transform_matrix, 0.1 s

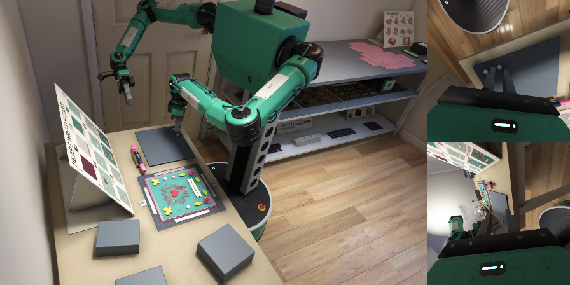R 487 -282 944, 29 85 -44, -15 -41 -90, 31. L 393 -59 899, 0 0 -100, 75 66 0, 17. Base. Camera 1092 727 1666, -61 -50 -62, -71 69 14
right matrix: 0.947 -0.148 0.287 0.487 -0.323 -0.411 0.852 -0.282 -0.008 -0.899 -0.437 0.944; gripper: 0.031
left matrix: -0.664 0.748 0.000 0.393 0.748 0.664 -0.002 -0.059 -0.002 -0.001 -1.000 0.899; gripper: 0.017
base: 0.000 0.000 0.000

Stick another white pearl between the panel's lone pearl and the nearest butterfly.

right matrix: 0.946 -0.148 0.288 0.487 -0.323 -0.412 0.852 -0.282 -0.007 -0.899 -0.438 0.944
left matrix: -0.663 0.748 -0.001 0.393 0.748 0.663 -0.001 -0.059 0.000 -0.001 -1.000 0.898; gripper: 0.022
